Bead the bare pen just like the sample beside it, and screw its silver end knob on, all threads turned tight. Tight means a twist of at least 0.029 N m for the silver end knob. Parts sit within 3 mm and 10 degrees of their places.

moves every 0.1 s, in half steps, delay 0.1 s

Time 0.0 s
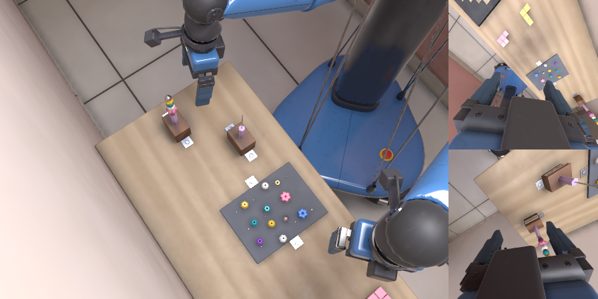C572 R480721356486598484529489405094e557686398 L552692266500600500403500525094e606657319

hold
B499500496
B497501486
B495502474
B493503461
B491503450
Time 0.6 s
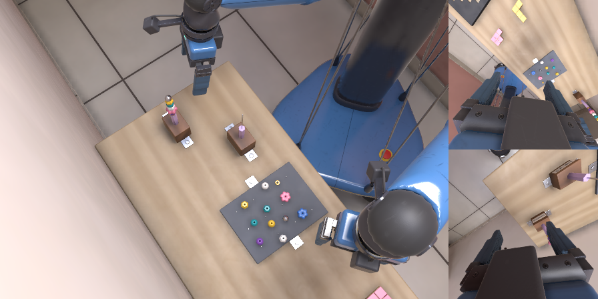C572 R479721365485598485523489403094e558686401 L545692270500600500405500531094e603657321

B489504441
L500498503 B488504434
B487505429
B486505427
B486505427
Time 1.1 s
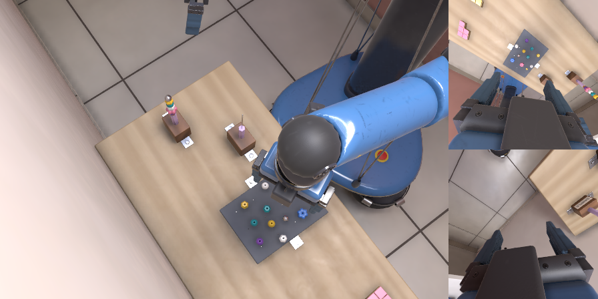C572 R478721403482598489499489401094e564686418 L519692295500600500415500553094e589657329

B487505431
B489505437
B490504444
B491503454
B493502465
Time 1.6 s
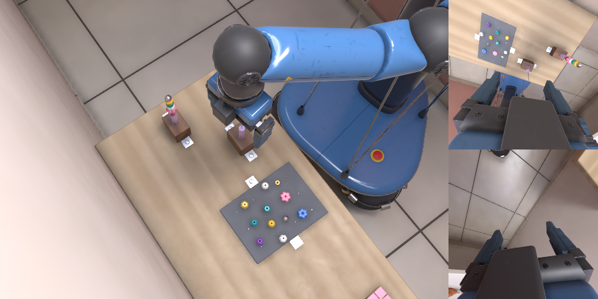C572 R487721440480598494475489404094e574686434 L501692325500600500431500572094e576657341

B496501478
hold
hold
hold
hold
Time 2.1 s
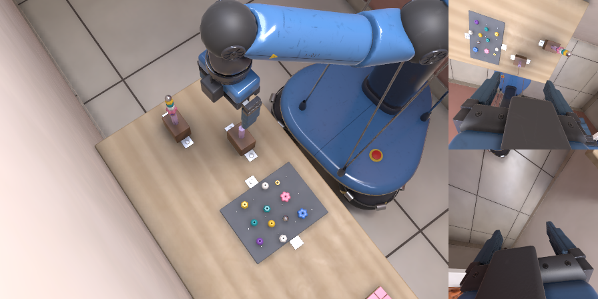C572 R490721447479598495470489405094e578686438 L498692332500600500435500576094e573657345

hold
hold
R494496479493512499500 L509496489497502503500
R487492451484524500500 L520496475498504506500
R481486425476536500500 L531502455498508509500
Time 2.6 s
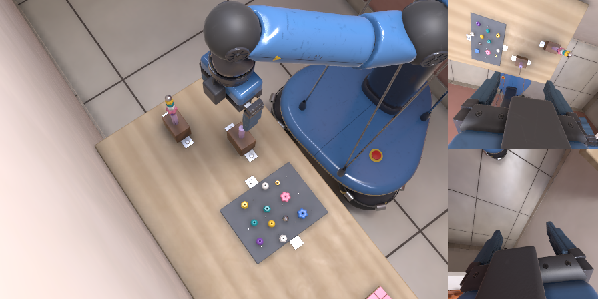C572 R489720444479598493464485408094e577686438 L499691330498600499436500576094e574657345

R476482407469546499500 L540510442495510512500
R473480397467550498500 L544522440494510513500
R472480396466550499500 L542534443494510513500
R471480397464550498500 L538544448494510510500
R471480400463552497500 L537550452492508509500
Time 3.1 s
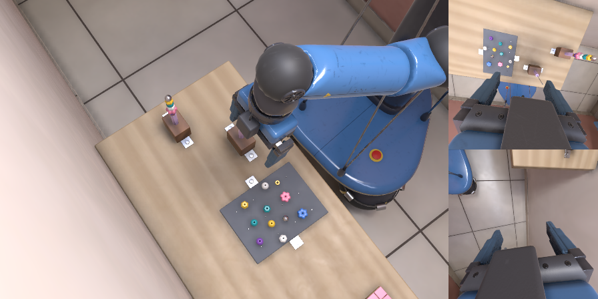C572 R482715417473593475429463440094e574687439 L510697315487599495443496582094e587668341

R471480400464550490500 L532556454492506509500
R473480397463546481500 L530562457493506508500
R473480394460546476500 L528564458492508506500
R473480394458546472500 L527564463492506506500
R473478397457544470500 L526564467493504508500
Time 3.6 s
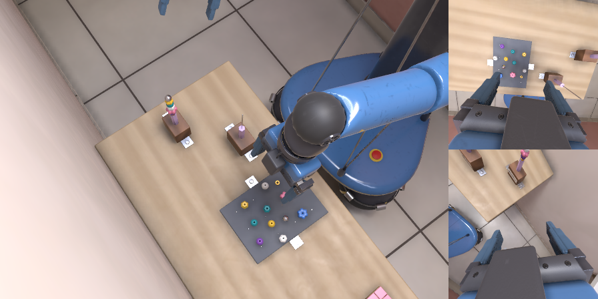C572 R474710389471586457406465494094e564687438 L519714303479597490450498586094e600676340

R474478400458542472500 L524562470495504506500
R476480409463538473500 L517548478495504503500
R479482423467534477500 L512534484496504502500
R485488447476524485500 L506522490497502503500
R491492468487514491500 L504512495
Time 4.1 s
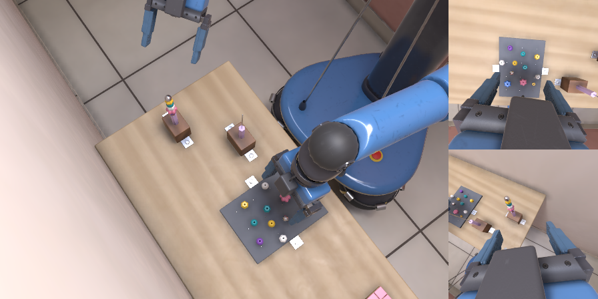C572 R468705364473575439407495536094e554685432 L523728296475596487453500588094e608680341

R495496485491508495500 L504506498
R497496492 L503504500
hold
R500500500500500500500 L500500500
hold
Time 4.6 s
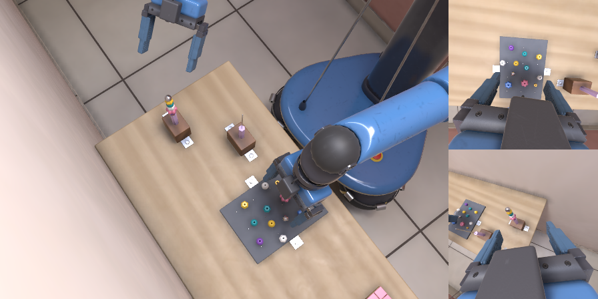C572 R467704361472572437409500541094e552685431 L524729295474596486453500588094e609680341

hold
hold
L500500503500510500497
L500502506500518500491
L501504508500526500500
L499504510500534500484
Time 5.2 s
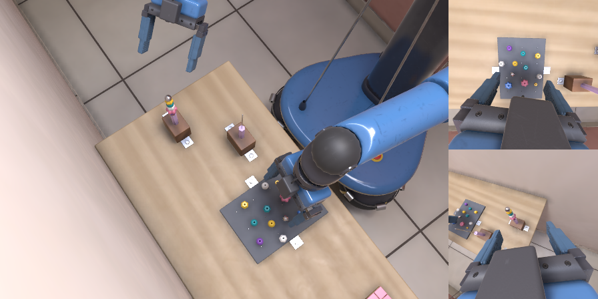C572 R467704361472572437409500541094e552685431 L524729296473596488459500591094e610680341

L498504511500538500500
L496506510500538500490
L498506509500536500500
L499504510500536500493
L499504510500538500500
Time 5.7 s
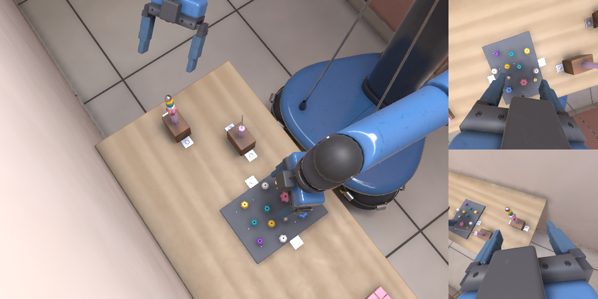C572 R467704361472572437409500541094e552685431 L523731299471596498492500600073e609680340

L499504510500538500494
L499506510500536500500
L501506508500536500494
L501504508500538500500
L501504508500538500494
